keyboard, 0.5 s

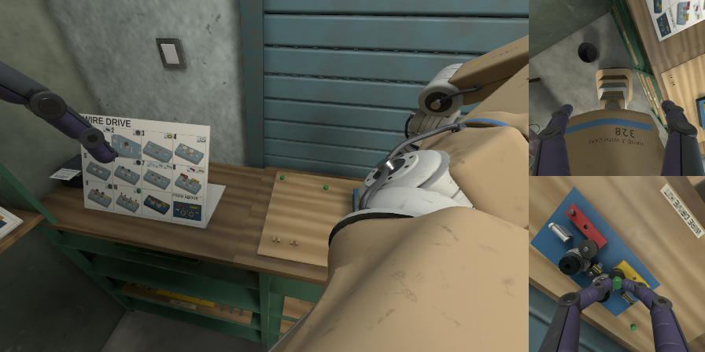R 357 441 422, 1 100 0, -87 1 -48, 10, tips 0 -13 145, 0 14 146. L -189 106 102, 0 100 0, 58 0 81, 126, tips 0 75 146, 0 -74 147. Base. Head -54 40. Camera 543, 0 65 76, 100 0 0

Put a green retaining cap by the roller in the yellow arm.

R> f3 w2 x10
